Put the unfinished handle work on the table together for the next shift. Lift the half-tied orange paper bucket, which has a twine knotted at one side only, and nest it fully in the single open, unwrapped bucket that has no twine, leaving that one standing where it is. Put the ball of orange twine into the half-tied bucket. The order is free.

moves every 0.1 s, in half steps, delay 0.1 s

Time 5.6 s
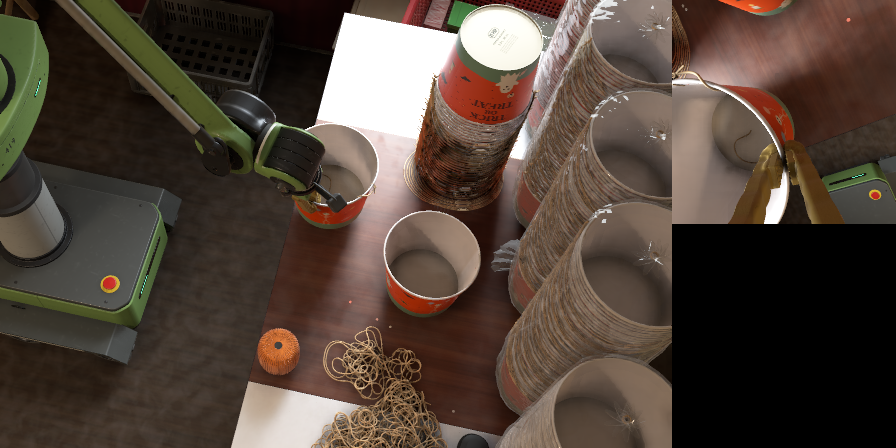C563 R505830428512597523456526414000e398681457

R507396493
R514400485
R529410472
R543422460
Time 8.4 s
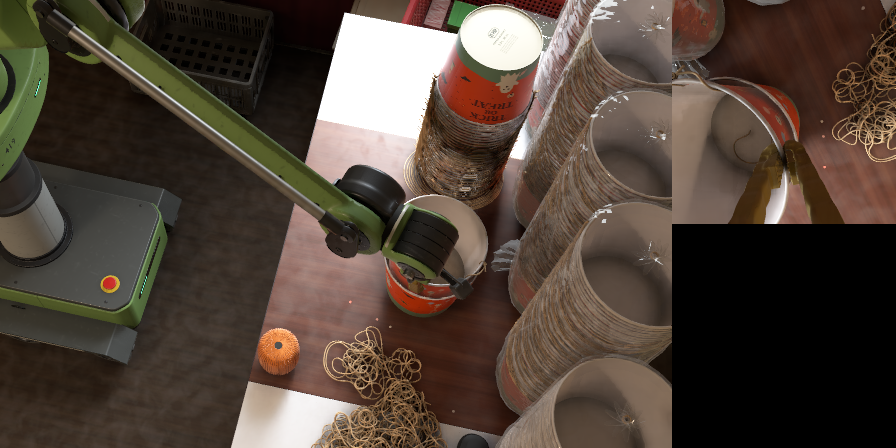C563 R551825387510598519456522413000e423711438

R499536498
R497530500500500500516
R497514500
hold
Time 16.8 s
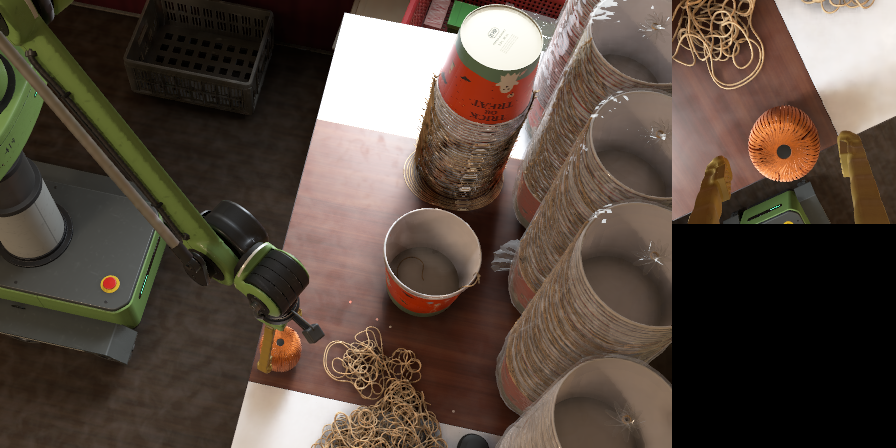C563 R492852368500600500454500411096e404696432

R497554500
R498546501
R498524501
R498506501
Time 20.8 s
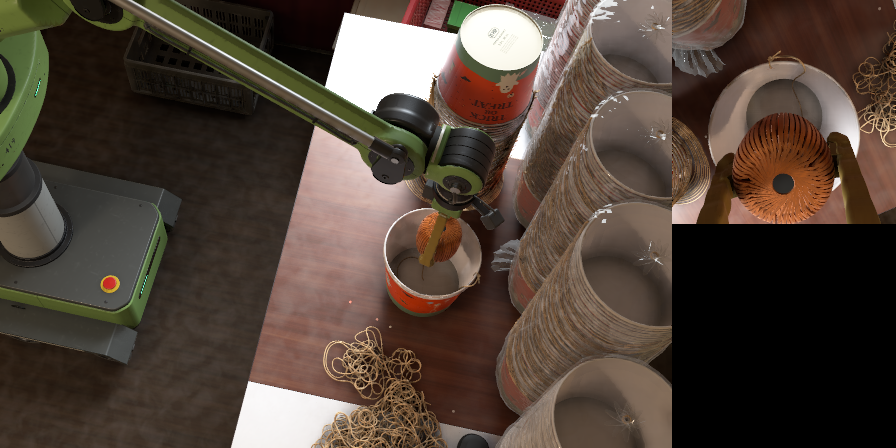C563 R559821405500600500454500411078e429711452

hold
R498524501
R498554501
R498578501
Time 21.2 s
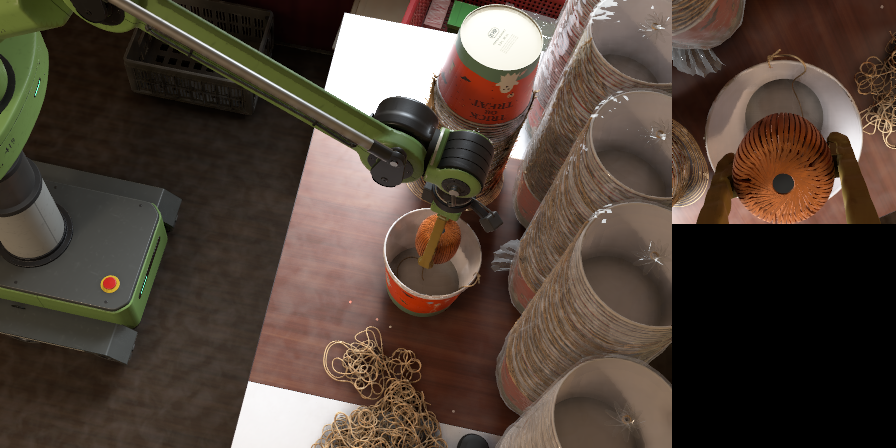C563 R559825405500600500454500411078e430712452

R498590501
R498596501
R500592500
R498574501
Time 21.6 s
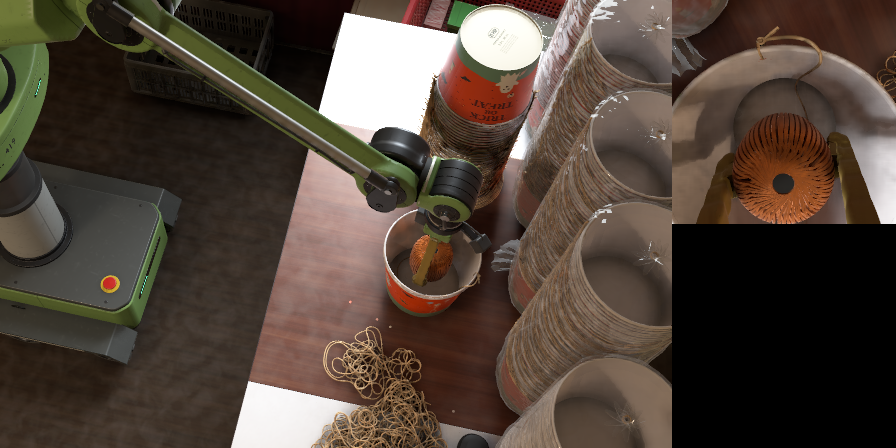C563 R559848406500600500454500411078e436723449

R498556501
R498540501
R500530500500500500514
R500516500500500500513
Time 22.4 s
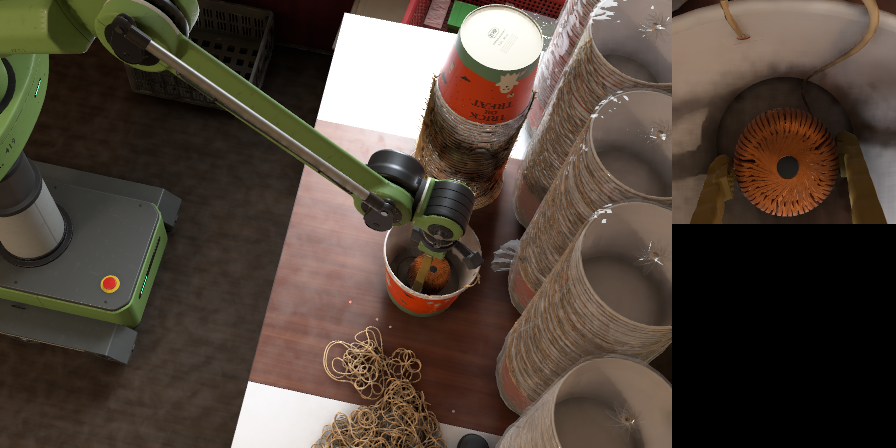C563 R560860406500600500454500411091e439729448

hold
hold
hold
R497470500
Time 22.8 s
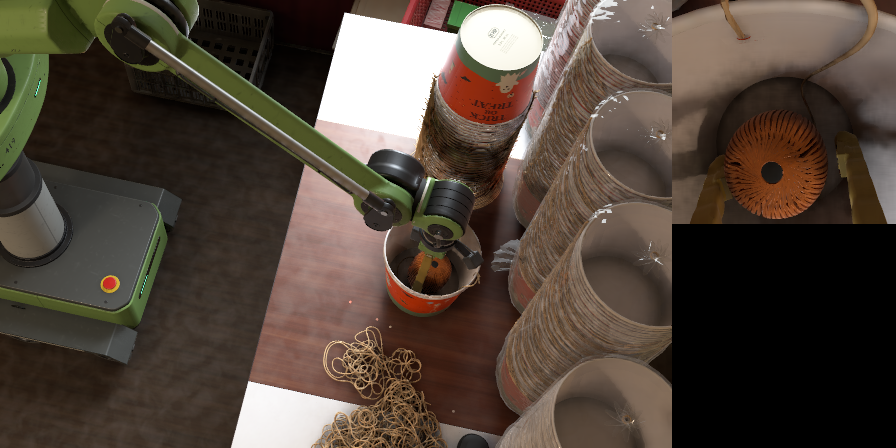C563 R560860406500600500454500411091e439729448

R497440500
R497416500
R500406500
R498398501
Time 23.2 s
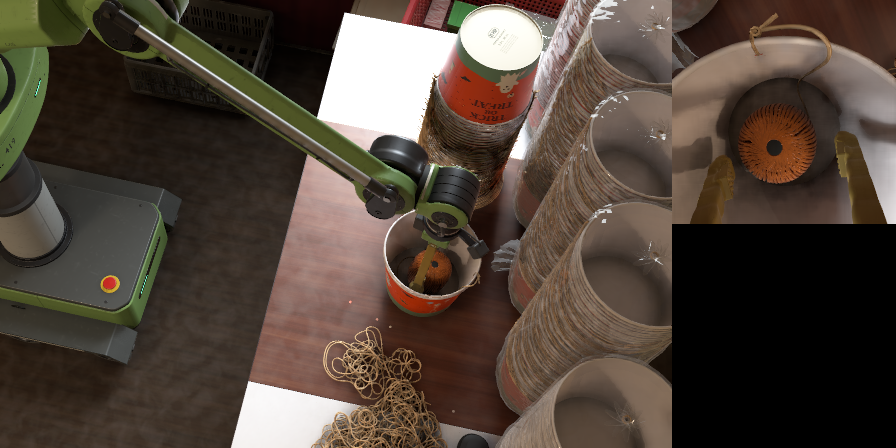C563 R559846406500600500454500411091e436723449

R498396501
R500398500
R500400500
R497416500
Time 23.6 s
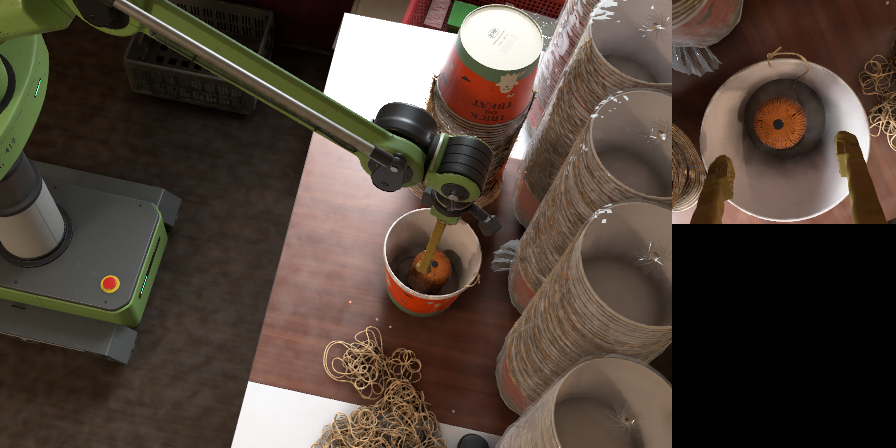C563 R560824406500600500454500411091e431713451

R497436500
R500464500
hold
hold
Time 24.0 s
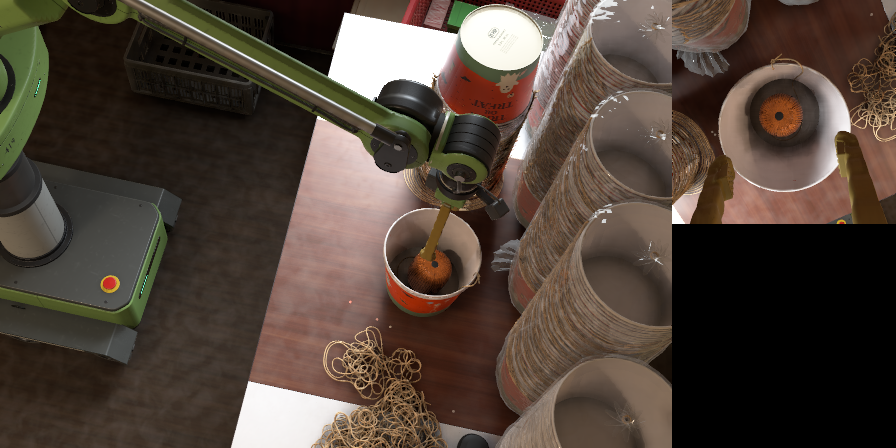C563 R559813406500600500454500411091e427709453

R497498500
hold
hold
hold
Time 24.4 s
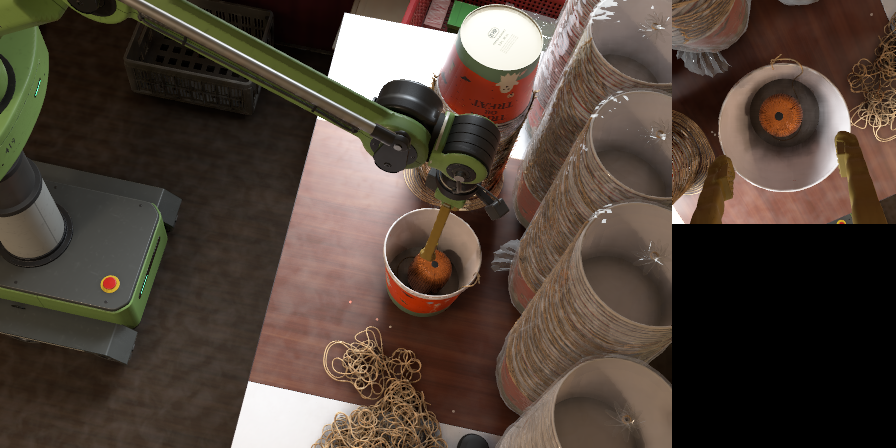C563 R559813406500600500454500411091e427708453

hold
hold
hold
hold
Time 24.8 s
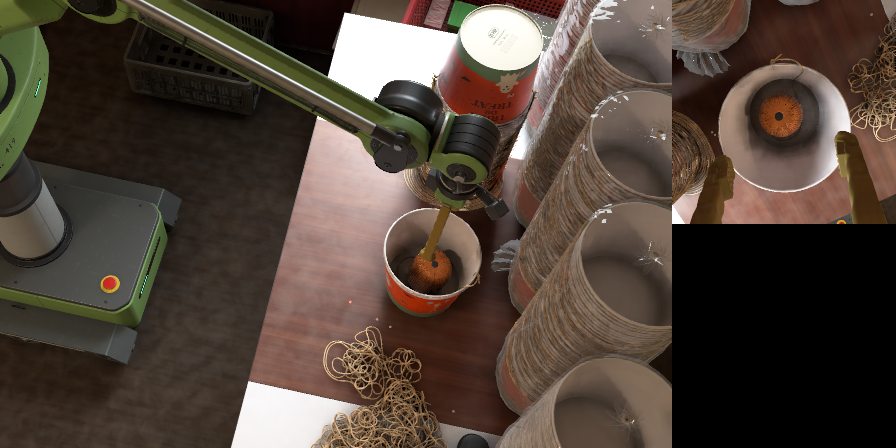C563 R559813406500600500454500411091e427708453

hold
hold
hold
hold
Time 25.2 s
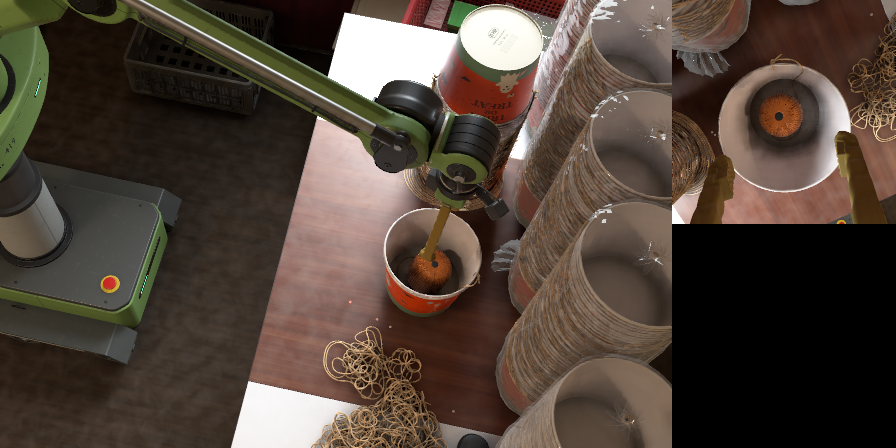C563 R559813406500600500454500411091e427708453

done
